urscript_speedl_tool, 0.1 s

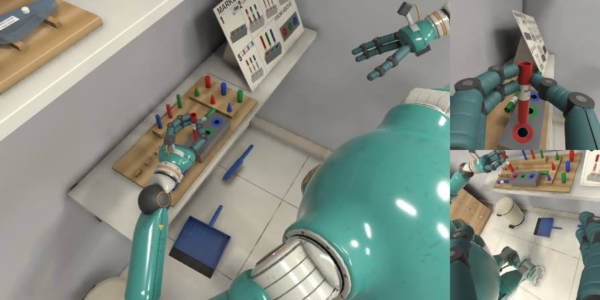R 337 516 617, -81 57 -11, 12 34 93, 126, tips 0 -75 146, 12 74 147, -12 74 147. L -95 633 533, 30 0 95, 95 1 -30, 11, tips 0 14 145, 12 -15 146, -12 -14 146. Base. Camera 790, -1 82 57, 100 2 0

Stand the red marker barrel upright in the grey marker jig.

speedl(in_tool([0.000, 0.000, 0.000, 0.00, 0.00, 0.00]), a=5) # right
rq_move(0) # right
set_thumb([0.000, 0.000, 0.000]) # right
set_index([0.000, 0.000, 0.000]) # right
set_middle([0.000, 0.000, 0.000]) # right
speedl(in_tool([-0.066, -0.003, -0.001, 0.00, -0.02, 0.09]), a=5) # left
rq_move(255) # left
set_thumb([0.000, 0.000, 0.000]) # left
set_index([0.000, 0.000, 0.000]) # left
set_middle([0.000, 0.000, 0.000]) # left
set_base([0.000, 0.000, 0.00])
